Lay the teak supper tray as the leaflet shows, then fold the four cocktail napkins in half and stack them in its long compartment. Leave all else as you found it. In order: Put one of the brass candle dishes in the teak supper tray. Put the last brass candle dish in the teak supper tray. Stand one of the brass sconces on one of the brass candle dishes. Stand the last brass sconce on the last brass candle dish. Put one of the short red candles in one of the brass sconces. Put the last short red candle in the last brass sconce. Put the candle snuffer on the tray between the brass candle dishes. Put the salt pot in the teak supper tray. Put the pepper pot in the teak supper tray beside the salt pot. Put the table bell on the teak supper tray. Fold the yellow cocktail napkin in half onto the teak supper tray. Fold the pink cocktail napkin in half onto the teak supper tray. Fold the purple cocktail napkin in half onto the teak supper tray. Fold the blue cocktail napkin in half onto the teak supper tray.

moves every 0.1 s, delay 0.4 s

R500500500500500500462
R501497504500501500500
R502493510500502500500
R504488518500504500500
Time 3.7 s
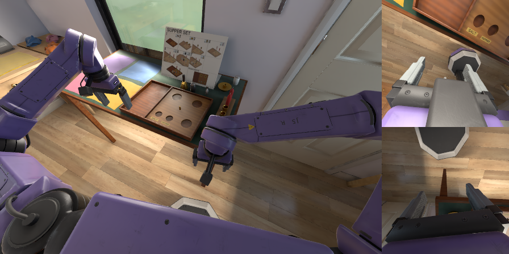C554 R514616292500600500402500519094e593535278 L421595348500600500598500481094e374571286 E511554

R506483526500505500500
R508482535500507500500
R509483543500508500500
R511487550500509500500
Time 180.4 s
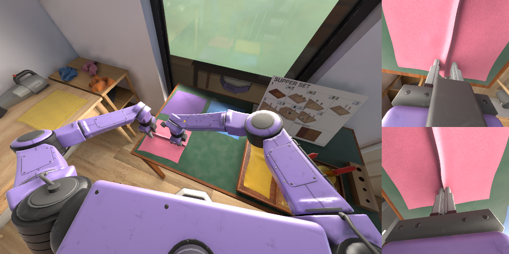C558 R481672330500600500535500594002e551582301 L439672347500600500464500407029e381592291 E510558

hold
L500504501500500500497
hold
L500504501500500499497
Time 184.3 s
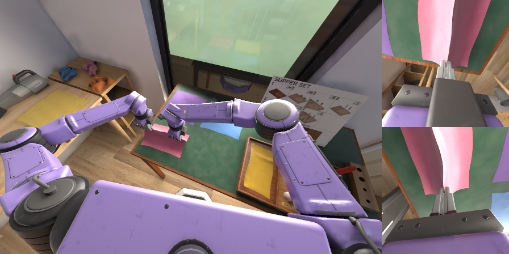C558 R481655330500600500535500594002e554571302 L439655346501600500464501407002e378587289 E510558

R500473499 L500473499
R500475500 L500475500
R500477500 L500477500
R500480500 L500480500
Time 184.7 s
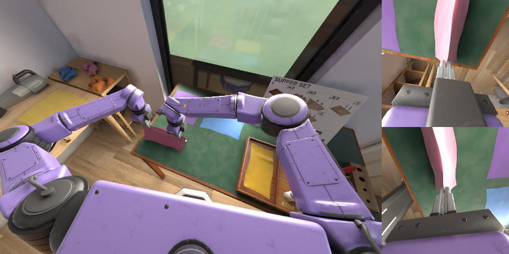C558 R481646330500600500535500594002e555567301 L438647346501600500464501407002e377584289 E510558

R500483500 L500483500
R500488500 L500488499
hold
hold
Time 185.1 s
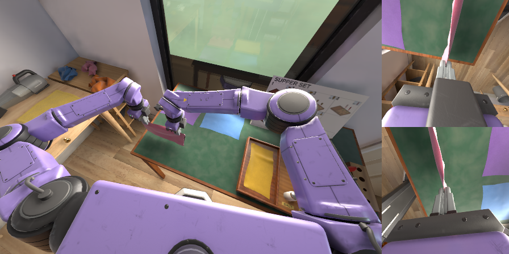C558 R481639330500600500535500594002e556562301 L438639346501600500464501407002e377582289 E510558

hold
hold
hold
hold
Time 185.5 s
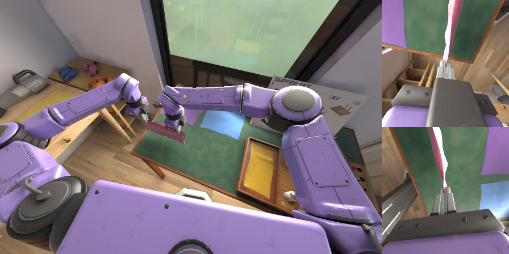C558 R481635330500600500535500594002e556560301 L438635346501600500464500407002e376580289 E510558

hold
hold
hold
hold
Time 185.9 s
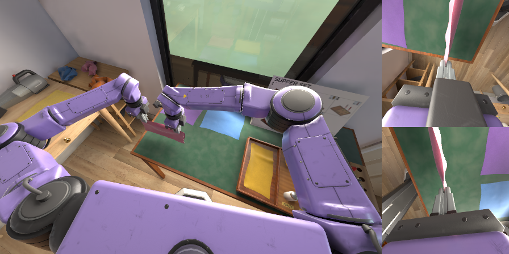C558 R480635330500600500535500594002e556560301 L438635346501600500464500407002e376580289 E510558

hold
hold
hold
hold
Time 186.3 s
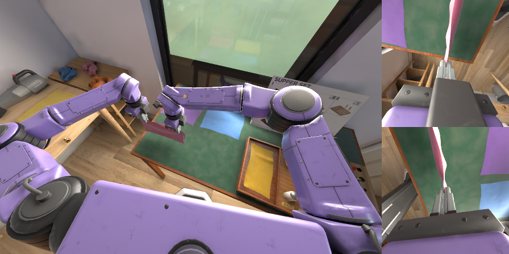C558 R480635330500600500535500594002e556560301 L438635346501600500464500407002e376580289 E510558

hold
B500500495
B500500484
B500500470
R502500500 L502500501 B500500456
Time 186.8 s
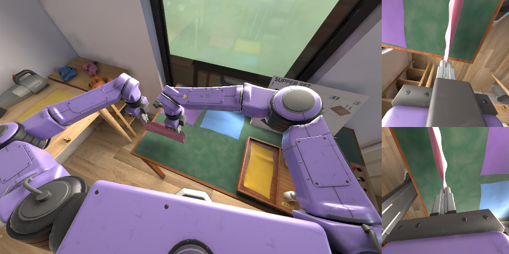C558 R480635330500600500535500594002e556560301 L438635346501600500464500407002e376580289 E510558

L503500501 B500500444
R503499500500501500500 B500500433
B500500426
L501499500 B500500422
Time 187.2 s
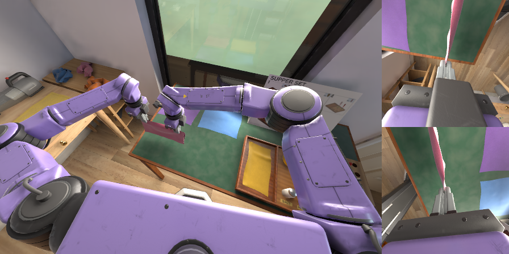C558 R481635330500600500535500594002e557560301 L439635346501600500464501407002e377580289 E510558

R501500500 L501499500 B500500420
B500500420
B500500423
B500500429
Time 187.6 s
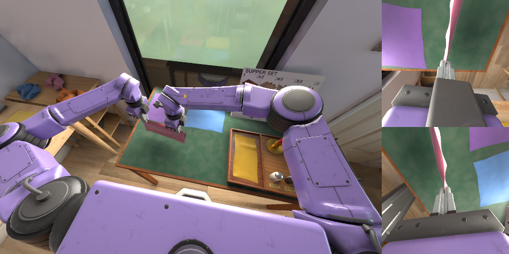C558 R481635330500600500536500593002e557560301 L439635346501600500464500407002e377580289 E510558

B500500437
B500500448
L499500499 B500500460
R499500499 B500500474
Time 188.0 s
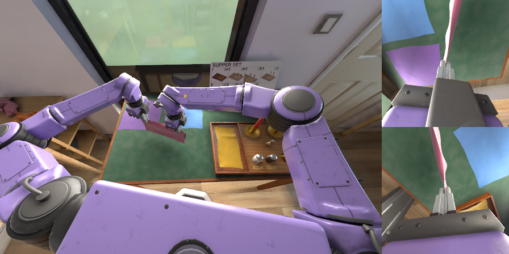C558 R481635330500600500536500593002e557560301 L439635346501600500464500407002e377580289 E510558

R498500499 L498500499 B500500488
L498500499
hold
R499499500
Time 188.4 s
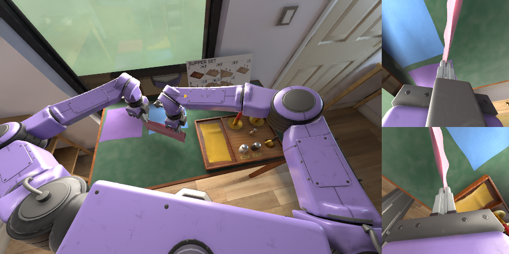C558 R481635330500600500536500593002e556560301 L439635346500600500464500407002e376580289 E510558

hold
hold
hold
hold
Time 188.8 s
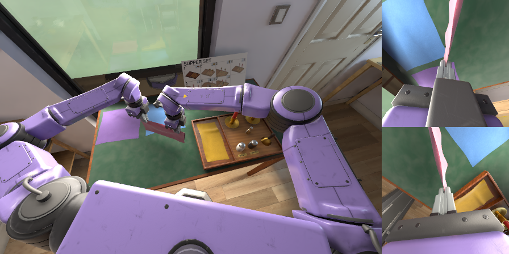C558 R481635330500600500536500593002e557560301 L439635346501600500465500407002e377580289 E510558

hold
hold
hold
hold
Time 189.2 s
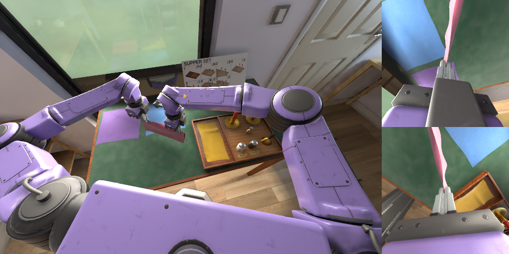C558 R481635330500600500536500593002e556560301 L438635346501600500464500407002e376580289 E510558

hold
hold
hold
hold
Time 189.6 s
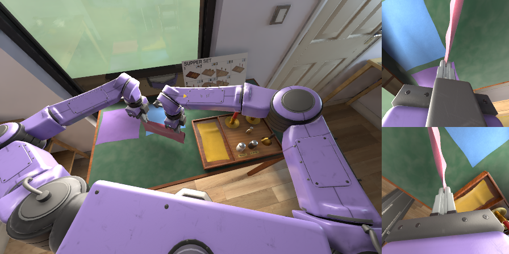C558 R481635330500600500536500593002e556560301 L438635346501600500464500407002e377580289 E510558

hold
hold
hold
hold
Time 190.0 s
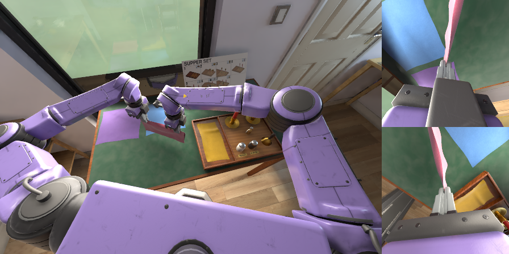C558 R481635330500600500536500593002e556560301 L438635346501600500464500407002e377580289 E510558

hold
R503500498500501500500 L504499501500501500500
R506499497500503500500 L507498502501503500500
R509499496501505500500 L512498503501505500500
R512498496501506500500 L516497504501506500500
R514497495501507499500 L520497504501507499500
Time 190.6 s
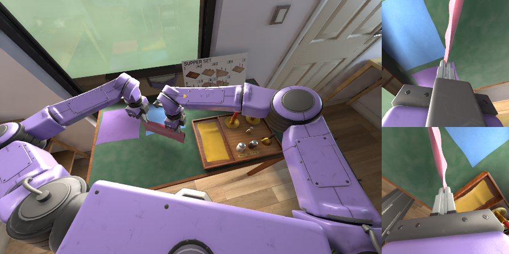C558 R481635330500600500536500593002e556560301 L438635346501600500464500407002e377580289 E510558

R517496494501508499500 L523496505501509499500
R519496492501509499500 L526496506502510499500
R521496491502511499500 L530495507502512499500
R523497491502512499500 L534496508503513499500
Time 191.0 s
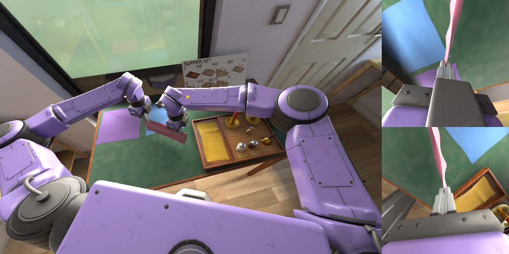C558 R483635329500600501541499591002e559559301 L442635347501600501460501408002e378581291 E510558

R525497490502513498500 L537496508503514498500
R527498490502514498500 L540498509503515498500
R528498490502515498500 L542498509502515498500
R528499490502516498500 L544499509502516498500
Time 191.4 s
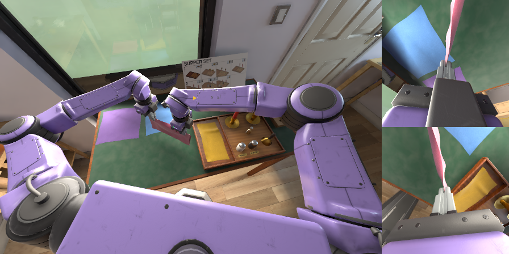C558 R489633327501600502549498587002e565557300 L450633349502600502450503413002e382581296 E510558

R528500490502516498500 L546499508502516498500
R527500490501516498500 L547499508503516498500e531507522
R527500490501516498500 L547499507503516498500
R527500491501516498500 L546499507503516497500
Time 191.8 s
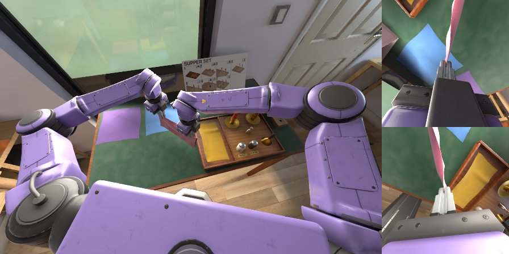C558 R497633324503600504562495579002e572555299 L462633352504600504438506422002e388582303 E510558

R527500491502516497500 L546499507502516497500
R526500491502515497500 L547499506502516497500
R526500491502515497500 L548500506502516497500
R525500492501515497500 L548500505502516497500
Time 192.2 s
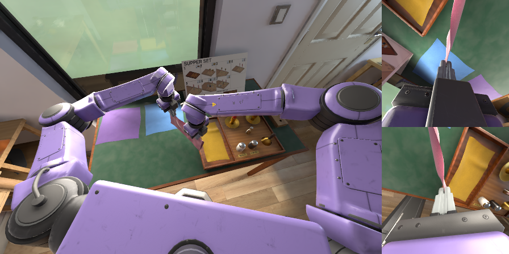C558 R505633321506600505574492567002e579554297 L476632354507600505425509434002e398584310 E510558

R525500493501516498500 L548500505502517497500
R525500494501516497500 L548499504502517497500
R525500494501516497500 L548499504502516497500
R525500494501516497500 L548499503502515497500
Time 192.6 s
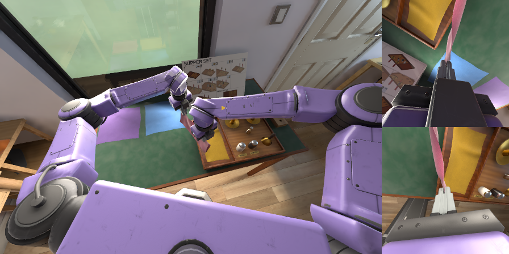C558 R513633318510599506584489554002e585552294 L490632356510599506416512448002e408584315 E510558

R526499494501515497500 L548499503502515497500
R531499495501514497500 L548499502502513497500
R537500496501512496500 L548499501501511497500
R540501497501510496500 L546500501501507496500
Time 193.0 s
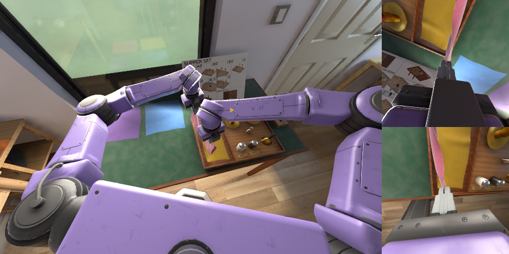C558 R521633316513599505591486539002e590552292 L505632357514599505408515464002e420584320 E510558

R540503498501506496500 L544502501501504496500
R537505500501504496500 L540504501501503496500
R533507501500502496500 L535507502501501496500
R529509503500501496500 L530509503501501496500
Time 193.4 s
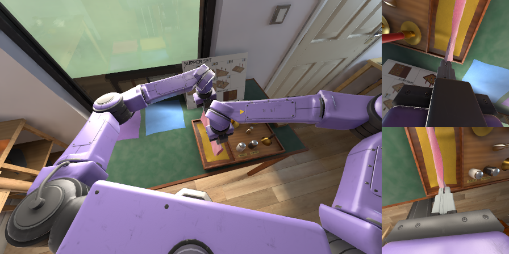C558 R531633315517598504595483525002e596551288 L520632358518598504404518477002e432584322 E510558

R524511503 L526511503
R519512503501500497500 L521512503501500497500
R514512502501500497500 L516513503501500497500
R509511501 L510512502
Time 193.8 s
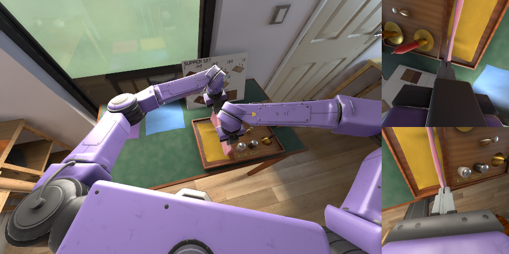C558 R542634315521598504596479520002e602550283 L532633359521598504405522480002e443584322 E510558

R505510501501500498500 L504510501501500498500
L501507501
R500504500 L500504500
hold
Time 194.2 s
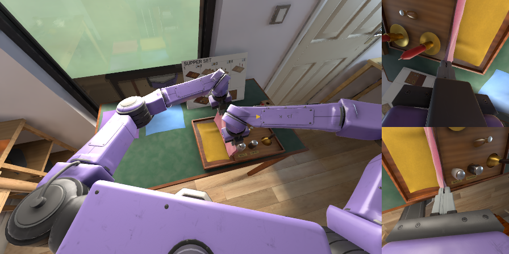C558 R548638316524597505595476520002e605551281 L538637360524597505405525480002e449586320 E510558

hold
hold
hold
hold
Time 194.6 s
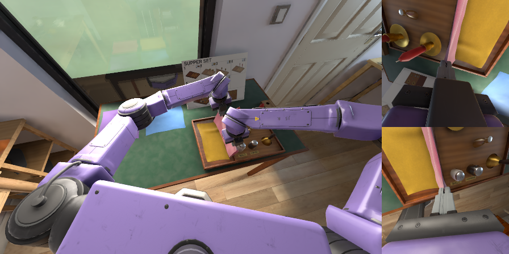C558 R549640316525597505595474520002e605552282 L539639360526597505406526480002e450588320 E510558

hold
hold
hold
hold
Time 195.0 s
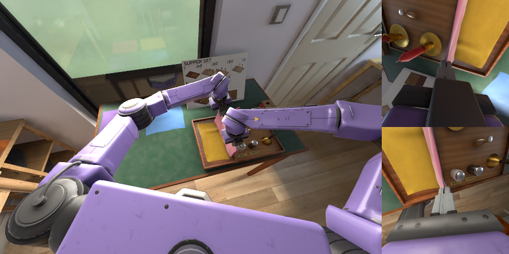C558 R549640316525597505595474520002e604552282 L539639360526597505406526480002e450588320 E510558

hold
hold
R501498500 L501498500
R502497500 L502497500
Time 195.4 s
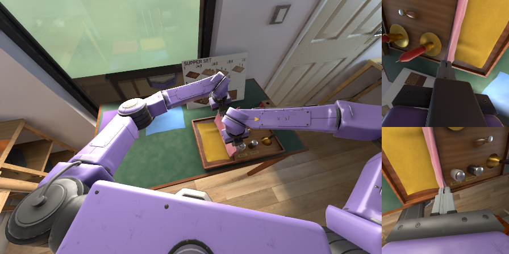C558 R549640316525597505595474520002e604552282 L539639360526597505406526480002e450588320 E510558

R503496500 L502496500
R503495500 L502495500
R503495501 L502495500
R502495501 L502495501
L502496501
Le502504498
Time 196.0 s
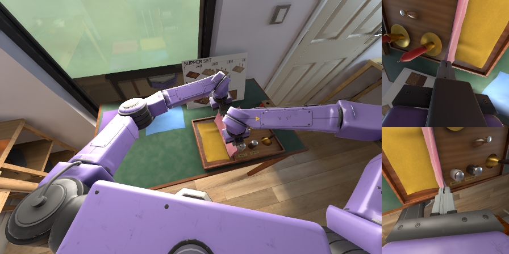C558 R549639316525597505595474520002e605551281 L540639360526597505406526480002e450588320 E510558

hold
hold
hold
hold
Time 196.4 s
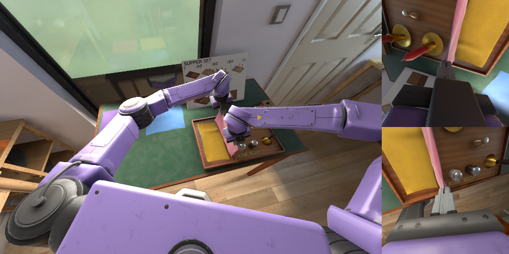C558 R550638316525597505595474520002e605551281 L540637360526597505406526480002e451587320 E510558

hold
hold
R499502499 L499502499
R498504499 L497504499500500499500
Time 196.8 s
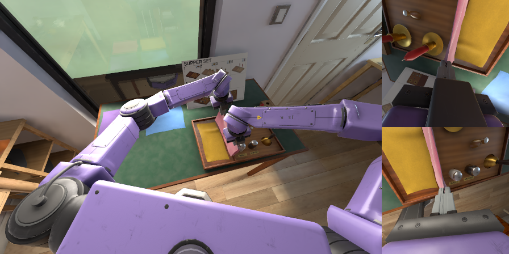C558 R550638316525597505595474520002e605551281 L540637360526597505406526480002e451588319 E510558

R496506499500500499500 L495507499
R494508499 L493508499
R491509498500500498500 L491509498500500498500
R489510497 L490510497
R487510497500500498500 L488511497500500498500
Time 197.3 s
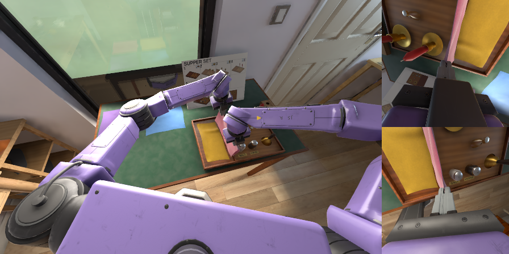C558 R549639316525597505595474520002e605551281 L540638360526596505406526480002e451589320 E510558

R486510497 L487511497501500498500
R486510497501500498500 L486511497
R486510497 L486511497501500498500
R486510497501500498500 L486510497500500498500
